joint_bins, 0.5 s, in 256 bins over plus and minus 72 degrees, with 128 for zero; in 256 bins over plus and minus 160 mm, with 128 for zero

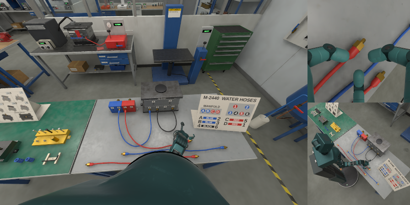R joints 19 -8 111 12 -67 96, 418 -171 45, 23 -59 -78, -67 -68 31, 34, tips 0 -25 137, 21 12 136, -22 13 136. Torso joints 780. Base. Camera 104 17 819, 61 14 -78, 22 -98 0

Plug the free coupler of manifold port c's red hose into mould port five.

137 130 114 139 136 107 53 128 130 128 126 127 128 129 127 128 128 128 128 128
